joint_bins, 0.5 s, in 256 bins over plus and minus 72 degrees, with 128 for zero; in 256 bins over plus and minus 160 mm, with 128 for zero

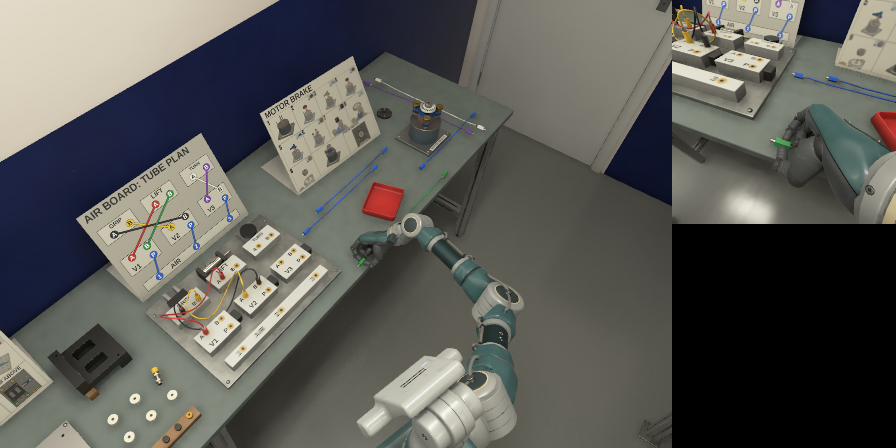R joints 43 53 -40 62 103 -59 -20, 610 -331 816, -12 48 -87, 97 25 0, 1, tips 19 34 106, 19 57 107, 7 44 68, -10 40 60, -21 40 54. Torso joints 655. Base. Camera -30 238 2100, 50 -37 -79, -59 -81 0

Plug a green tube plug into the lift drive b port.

129 130 128 131 127 127 131 0 128 126 129 128 129 129 128 128 125 128 129 125 128 129 125 128 128 128 128
